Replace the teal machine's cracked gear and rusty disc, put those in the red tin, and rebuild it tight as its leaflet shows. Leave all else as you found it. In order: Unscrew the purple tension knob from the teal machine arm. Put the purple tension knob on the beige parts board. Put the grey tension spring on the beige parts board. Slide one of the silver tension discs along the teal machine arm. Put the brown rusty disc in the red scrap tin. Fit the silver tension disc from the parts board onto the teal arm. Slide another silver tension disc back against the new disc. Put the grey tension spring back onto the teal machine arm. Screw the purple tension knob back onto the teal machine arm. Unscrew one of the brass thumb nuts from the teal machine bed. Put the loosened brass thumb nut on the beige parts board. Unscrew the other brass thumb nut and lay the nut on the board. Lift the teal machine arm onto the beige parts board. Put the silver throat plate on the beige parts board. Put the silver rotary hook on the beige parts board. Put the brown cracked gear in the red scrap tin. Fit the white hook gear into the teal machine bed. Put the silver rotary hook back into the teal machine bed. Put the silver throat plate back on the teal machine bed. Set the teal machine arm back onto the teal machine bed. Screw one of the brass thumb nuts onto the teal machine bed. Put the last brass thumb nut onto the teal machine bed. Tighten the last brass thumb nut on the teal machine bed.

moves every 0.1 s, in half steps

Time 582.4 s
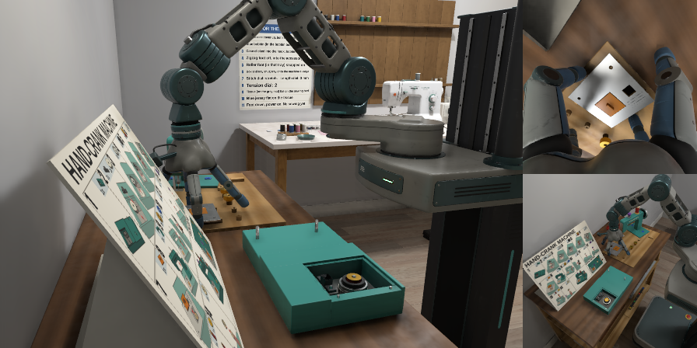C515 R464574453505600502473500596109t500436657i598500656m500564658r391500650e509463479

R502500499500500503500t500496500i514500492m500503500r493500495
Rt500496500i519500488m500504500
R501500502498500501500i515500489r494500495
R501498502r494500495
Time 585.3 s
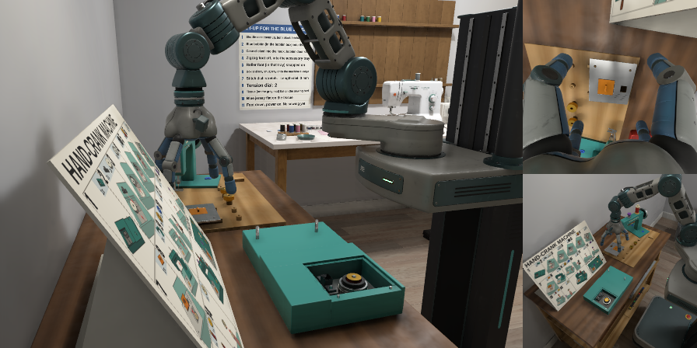C515 R464558453500600500406500535151t500415658i585500658m500585658r414500658e517456485

R500506500500456500500t500511500i489500500m500489500r511500500
R500508500500448500500t500512500i489500500m500489500r511500500
R500510500500442500500t500512500i488500500m500489500r511500500
R500508500500438500500t500510500i489500500m500489500r511500500
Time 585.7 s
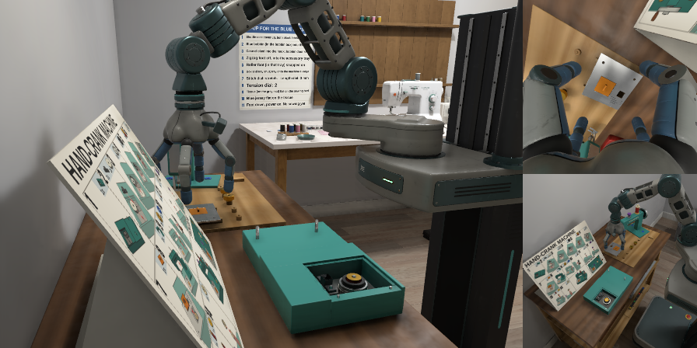C515 R464560453500600500400500496124t500430658i572500658m500573658r427500658e517457485

R500508500500440500500t500504500i496500500m500496500r504500500
R500506500500462500500t500503500i496500500m500496500r504500500
hold
Rt500505500i492500500m500493500r507500500
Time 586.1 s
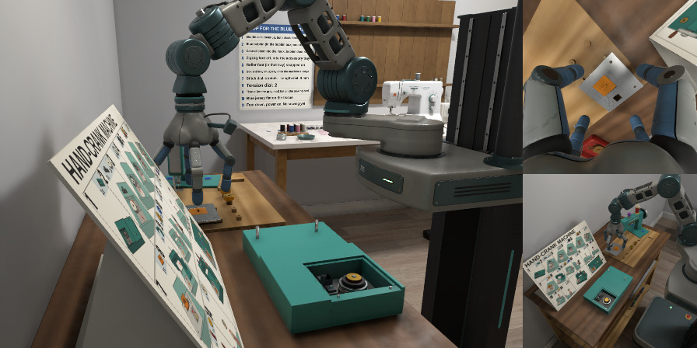C515 R464561453500600500404500473115t500434658i567500658m500568658r432500658e516457485

Rt500501500i499500500m500499500r501500500
R500502500t500499500r501500500
R499512498m500501500
R499522498
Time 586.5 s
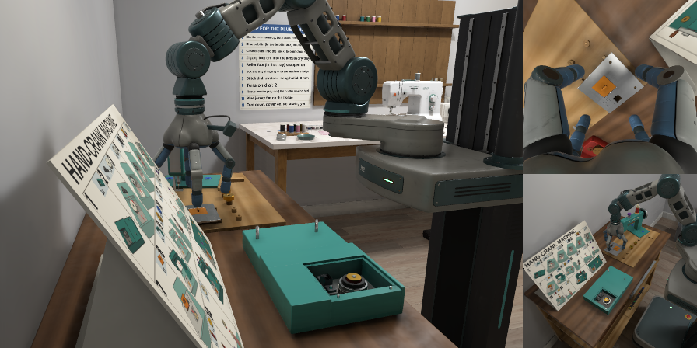C515 R464562453500600500404500474114t500434658i566500658m500566658r434500658e516458484

R497530500
R496532501
R497528500
R499522498498500501500
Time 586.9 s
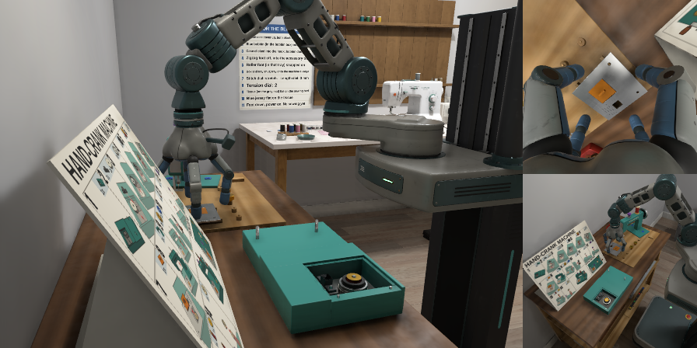C515 R463568453500600500404500474114t500434658i566500658m500566658r434500658e513461483

R500520500
R501518502
R500512500
hold
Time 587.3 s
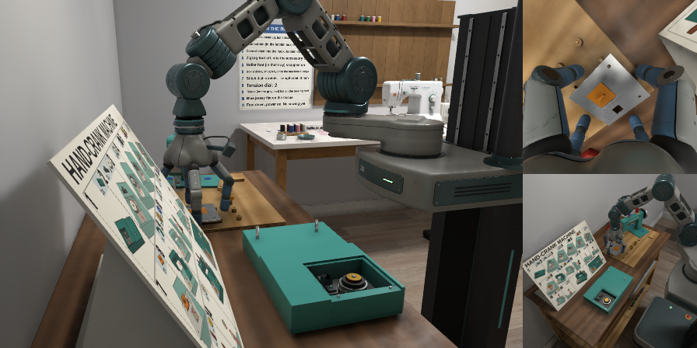C515 R463572452500600500404500474114t500434658i566500658m500566658r434500658e512462482

hold
Rt500505500i495500500m500495500r505500500
Rt500512500i489500500m500489500r511500500
Ri489500500
Rt500512500i489500500m500489500r511500500
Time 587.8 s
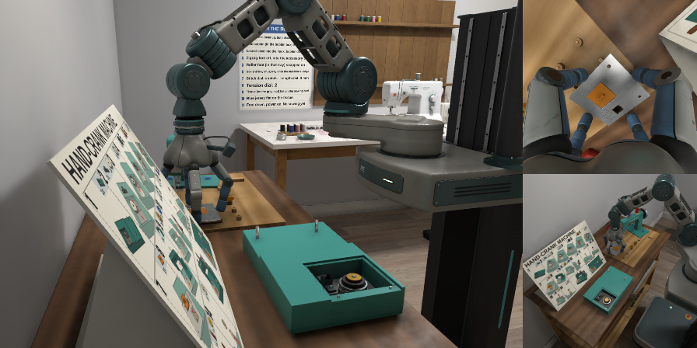C515 R463572452500600500404500474096t500443658i558500658m500558658r442500658e512462482

Rt500512500i488500500m500488500r499500500
Rt500499500i501500500m500488500
Rt500501499i499500499m500496499r502500499
Rt500508498i488500497m500489497r516500497
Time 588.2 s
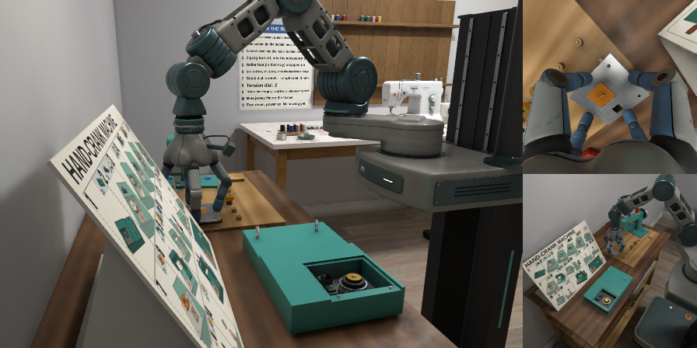C515 R463571452500600500404499474080t500448658i553500658m500547658r442500658e512462482

Rt500518496i475500494m500480494r528500494
Rt500521495i470500492m500473492r532500492
Rr528500493
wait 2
R501492502
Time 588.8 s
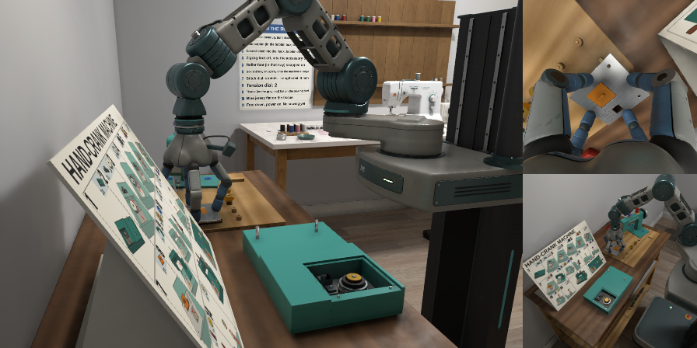C515 R463571452500600500404500474076t500452657i549500657m500546657r449500657e512462482

R501482502
R500468500
R500462500
R506458498
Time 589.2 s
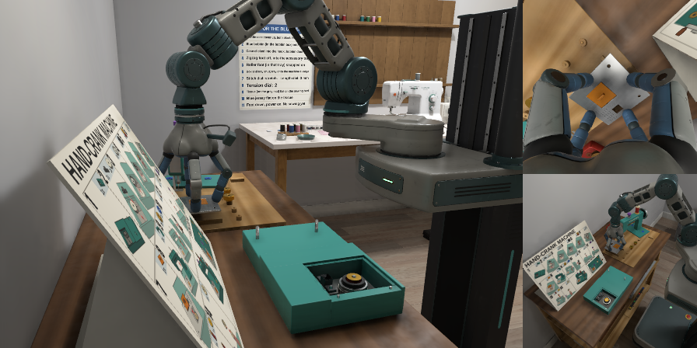C515 R464565453500600500404500474076t500452657i549500657m500546657r449500657e514459483

R515458493
R535470483
R553482473
R566488470e537486500
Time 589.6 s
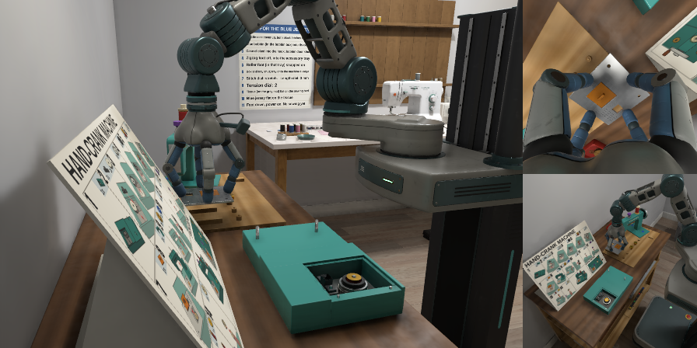C515 R472560448499600500404499474076t500452657i549500657m500546657r449500657e520455484

R571490469
R571490469
R570492465
R570492462
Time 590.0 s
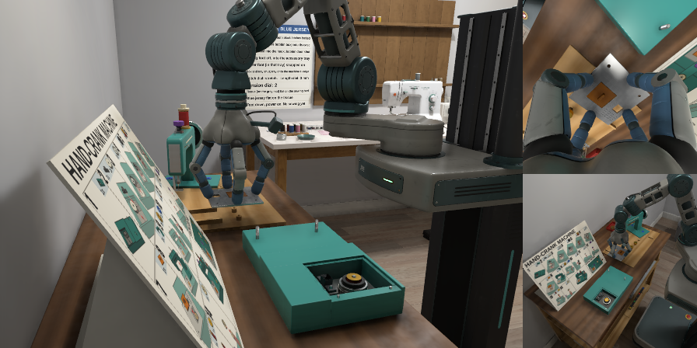C515 R487558441499600500403499474076t500452657i549500657m500546657r449500657e528452483

R570492462
R569494460
R566496457
R563496454
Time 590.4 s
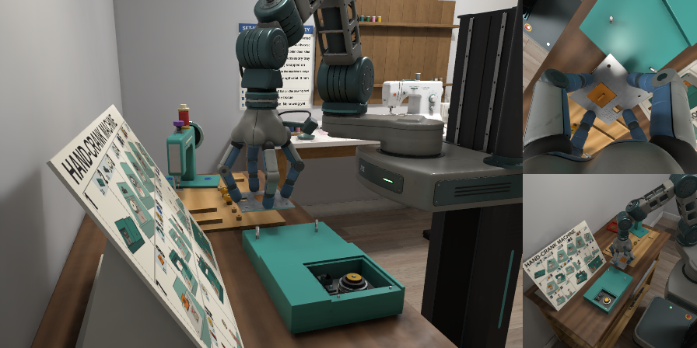C515 R501557432499600500403499474076t500452657i549500657m500546657r449500657e534449481

R562496453500498500500
R560498450
R554498446
R549498443500498497500
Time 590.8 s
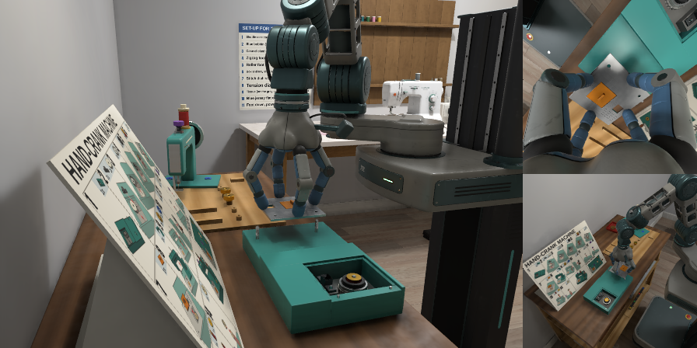C515 R513557421499600500404499473076t500452657i549500657m500546657r449500657e538449475

R544498437
R536498431
R529498429
R525498427
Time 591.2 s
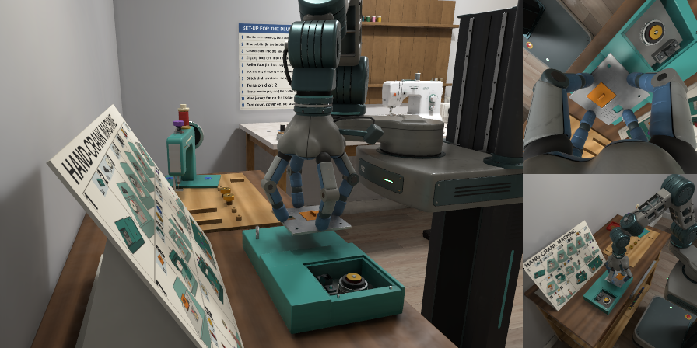C515 R520557408500600500404500473076t500452657i549500657m500546657r449500657e538451464

R525500427
R526500426e504520446
R526498426e506524448
R525498427
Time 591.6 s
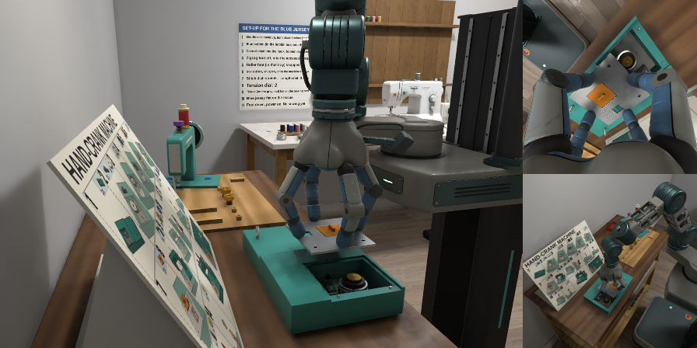C515 R526557391500600501404500473076t500452657i549500657m500546657r449500657e539455452

R526498428
R522502437
R519506448
R510512463
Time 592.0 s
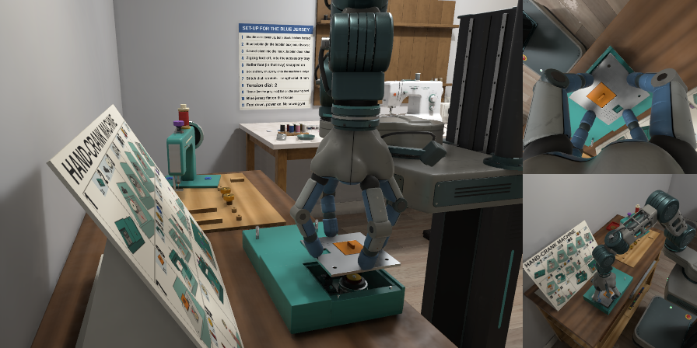C515 R530558378500600500404500472076t500452657i549500657m500547657r449500657e540459441

R506516476
R504510489
hold
R500498500
hold
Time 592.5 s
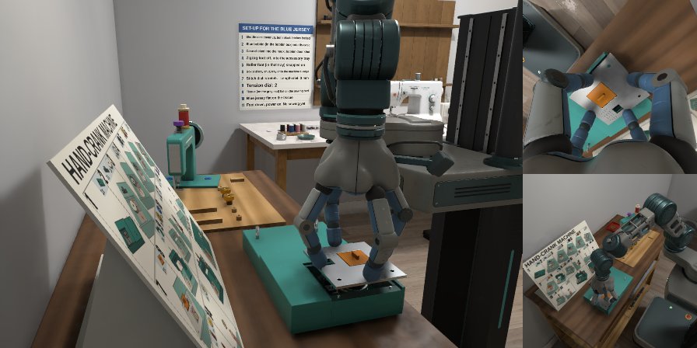C515 R531560375500600500404500473076t500452657i549500657m500547657r449500657e540461438

R500500500498500501500
R501502502497500503500
R501506502496500501500
R501510502494500502500
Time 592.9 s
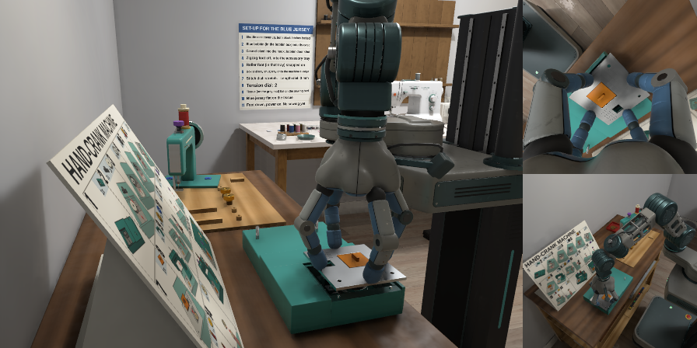C515 R531561375499600498404499473076t500452657i549500657m500547657r449500657e541461439

R498510501494502502500
R500508500
R500508500497500500500
R501508502
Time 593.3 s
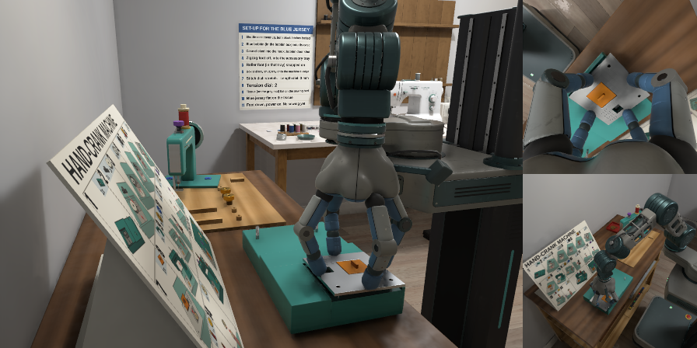C515 R530564375498600495404497473076t500452657i549500657m500547657r449500657e541461439

R503504503
R503502503
R501500504
R501498504
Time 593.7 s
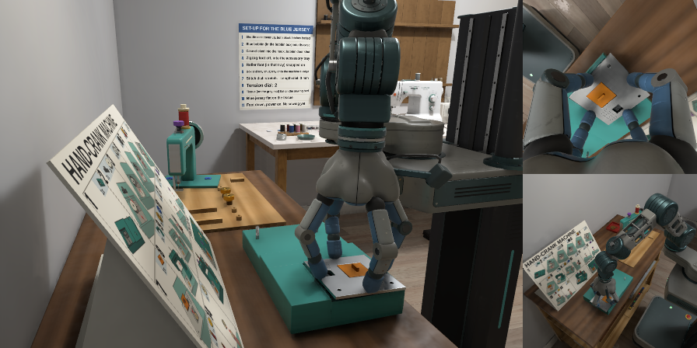C515 R531565376498600495404497473076t500452657i549500657m500547657r449500657e541461439

R503498503
R503500503503500500500
R501502502506500498500
R501502502507500496500
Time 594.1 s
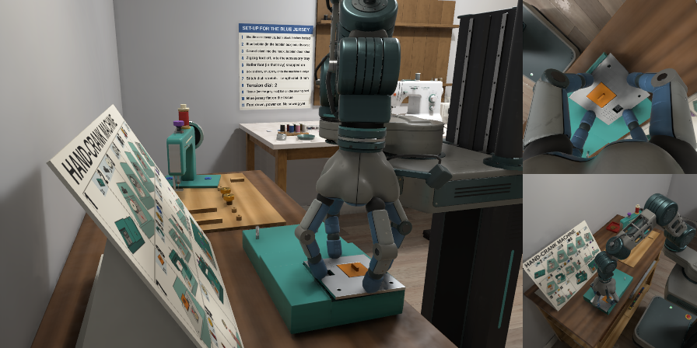C515 R531565376498600496404497473076t500452657i549500657m500547657r449500657e541461439

R501502502507500496500
R501500502
R501500502503500500500
hold
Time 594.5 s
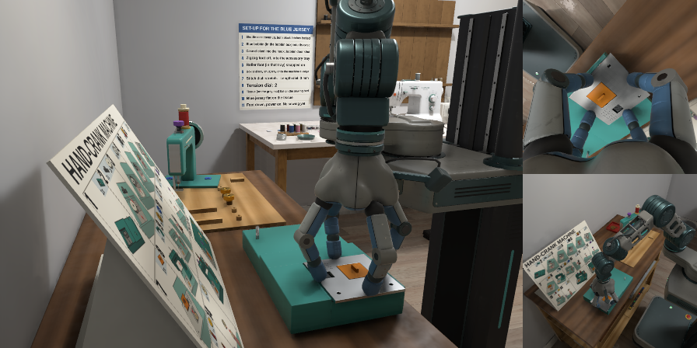C515 R531565376500600499404500473076t500452657i549500657m500547657r449500657e540462437

hold
Rt500519496m500474492
Rt500512497i481500496m500483495r519500496
Rt500498500i498500500m500501500r502500500
Rt500488500i511500500m500513500r491500500
Rt500486500i513500500m500516500r488500500
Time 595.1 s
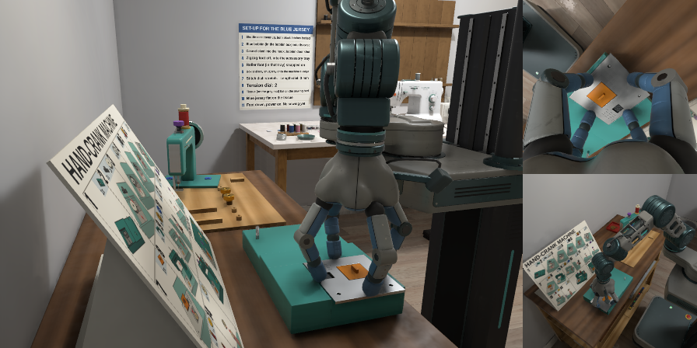C515 R531566376500600500404500473080t500449657i550500657m500548657r449500657e540462437

R501500502
Rt500496500i506500500m500507500r494500500
Rm500502500
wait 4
R500498500t500494500i505500500m500505500r495500500
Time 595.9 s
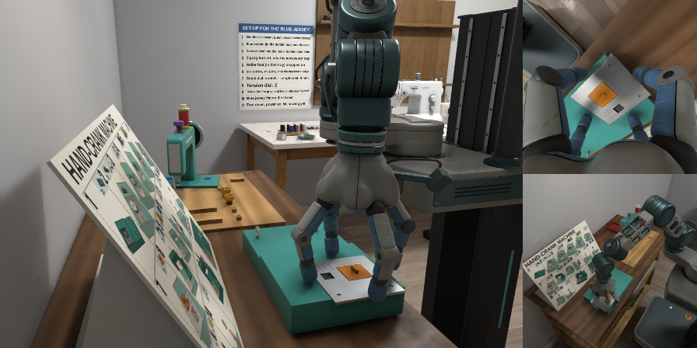C515 R531566376500600500404500473104t500439657i562500657m500562657r438500657e541462437

R500484500t500490500i510500500m500510500r490500500
R500468500
R500460500
R500462500
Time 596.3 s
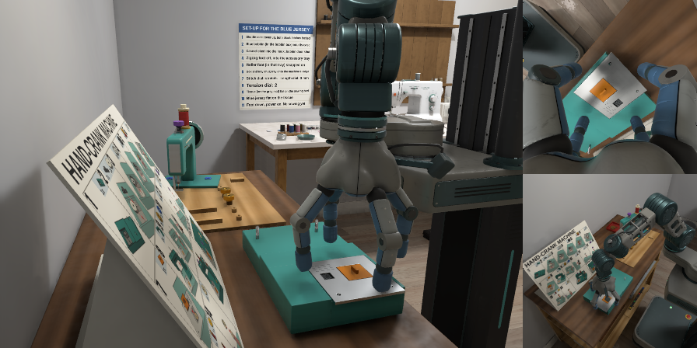C515 R531560376500600500404500473123t500429657i571500657m500570657r429500657e541460439

R500476500
hold
hold
R500500500
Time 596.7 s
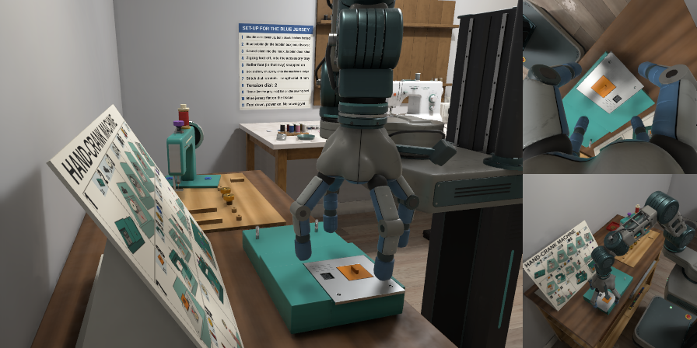C515 R531557376500600500404500473124t500429657i571500657m500571657r429500657e541459440

R500496503
R498482510
R494466521t500507500i493500500m500494500r507500500
R484460543500496500500t500513500i487500500m500488500r513500500
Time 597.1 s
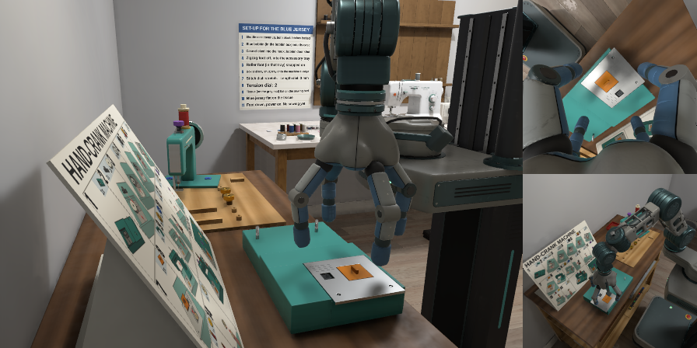C515 R530552379500600500404499472118t500432657i569500657m500569657r431500657e541457443

R470462564500492500500t500513500i487500500m500488500r513500500
R462470585502490499500t500513500i487500500m500488500r513500500
R457478594502488499500t500506500i495500500m500489500r505500500
R455482598502486499500t500505500i495500500m500495500r505500500
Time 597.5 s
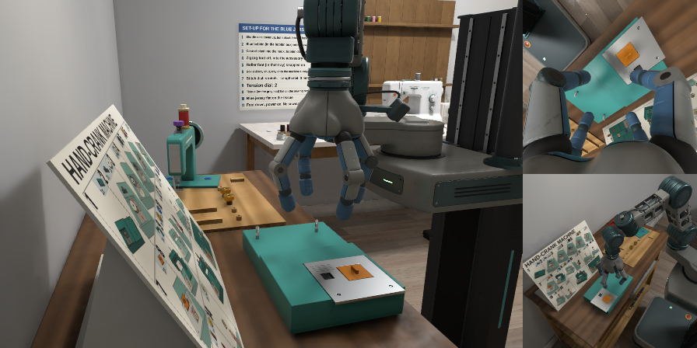C515 R522547397500600500406500465090t500446657i556500657m500555658r444500657e540451458

R453482600500486500500i495500500m500495500r505500500
R453482600500488500500t500506499i491500499m500493499r509500499
R453484600503488500500t500501500i497500500m500498500r503500500
R455484598503488500500t500506500i491500499m500491499r509500499
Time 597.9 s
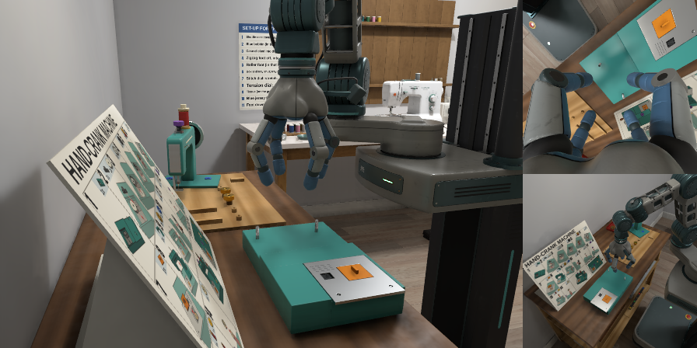C515 R513543419500600500410500455081t500450657i550500657m500550657r450500657e540446476

R455482598502488499500t500498501i502500501m500502501r498500501
R453482600500488500500
R453484600501486502500
R455484598503486500500t500499500i502500500m500502500r498500500
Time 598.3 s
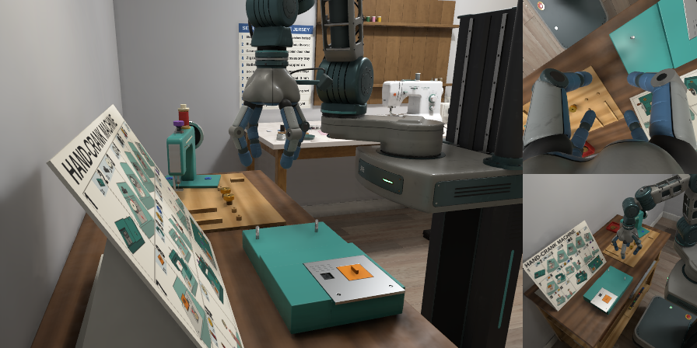C515 R503539440499600499415499447084t500449657i551500658m500551658r449500658e542444491

R455482598502488499500
R455482598502488499500
R456484600501488502500
R455484598501488502500
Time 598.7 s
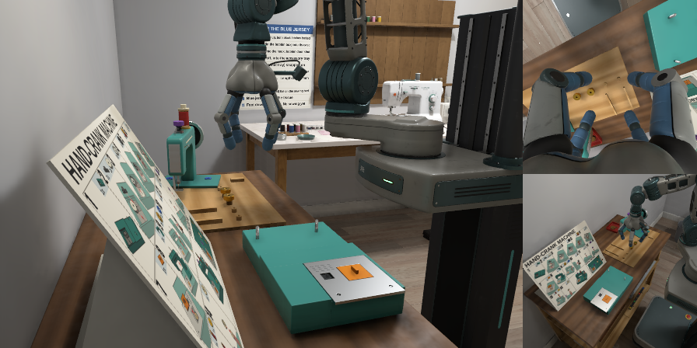C515 R494536461500600499421499439084t500449657i551500657m500551658r449500658e545443502

R453482600503488500500e505502540
R453482600502486499500
R456484600500486500500
R456486597501488502500
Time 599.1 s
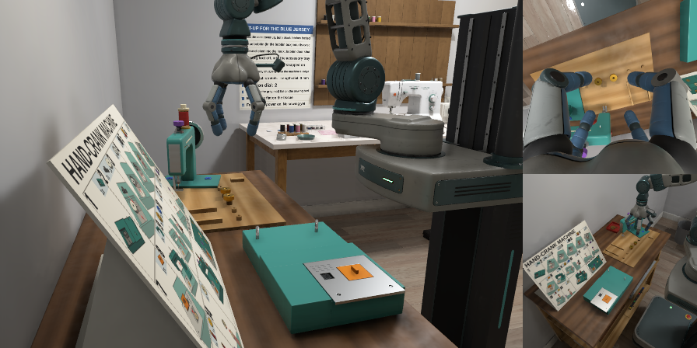C515 R484532482500600499427500431084t500449657i551500657m500551658r449500658e546443510

R458488599501490502500
R464494603
R468498605
R466500599
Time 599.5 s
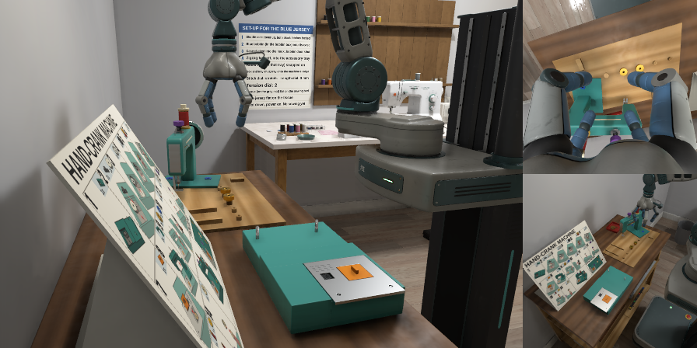C515 R477531504500600499430500429084t500449657i551500657m500551658r449500658e545444516

R464502591
R460502568
R455502543
R447504521
